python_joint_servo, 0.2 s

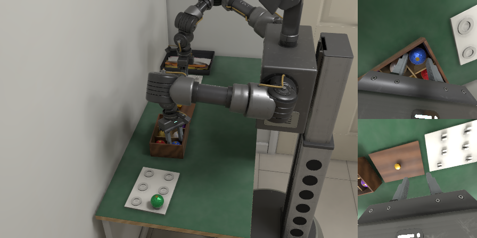R joints 111 36 -119 112 -69 10 -18, 496 -270 153, 0 0 -100, 2 -100 0, 45. L joints 99 9 -117 102 -68 9 140, 460 113 65, -10 9 -99, 65 76 0, 47. Torso joints 705. Base. Camera 140 1292 1120, 19 -77 -61, -98 -22 -4
right.servo_j([1.946, 0.626, -2.076, 1.947, -1.203, 0.176, -0.309])
right.gripper.move(0.045)
left.servo_j([1.723, 0.165, -2.051, 1.786, -1.184, 0.159, 2.449])
left.gripper.move(0.047)
torso.move(0.705)
base.move(0.000, 0.000, 0.000)

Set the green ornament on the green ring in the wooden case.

left.servo_j([1.749, 0.171, -2.033, 1.803, -1.199, 0.183, 2.458])
